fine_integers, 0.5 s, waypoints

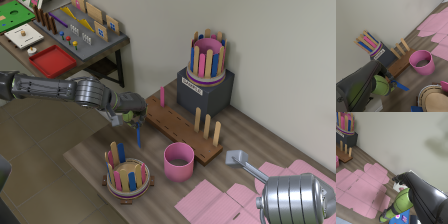R 453 -319 399, 0 0 -100, 100 0 0, 96, tips 15 -12 123, 21 106 124, 4 106 125, -13 107 122, -28 104 102. L 530 204 156, 9 -1 -100, -98 18 -9, 0, tips 15 -40 124, 17 -52 125, 6 -45 63, -10 -42 56, -22 -42 51. Base. Camera 72 -393 1015, 48 49 -73, 71 -70 0
45251,-31854,39885,-22192,-22192,23,9600,1495,-1205,12306,2111,10565,12424,395,10632,12533,-1254,10668,12163,-2815,10435,10223,53023,20418,15649,-19678,23603,-1047,0,1508,-4024,12357,1650,-5250,12518,620,-4469,6284,-1028,-4230,5601,-2201,-4219,5114,0,0,0

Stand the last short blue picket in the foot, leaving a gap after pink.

45267,-31852,39883,-22192,-22190,18,9600,1492,-1200,12307,2112,10562,12425,393,10631,12533,-1256,10666,12164,-2816,10434,10224,46247,14376,15545,-18653,24544,-1052,58,1605,-4789,12097,1824,-4469,12206,618,-4464,6261,-1063,-4211,5628,-2149,-4180,5137,0,8,0
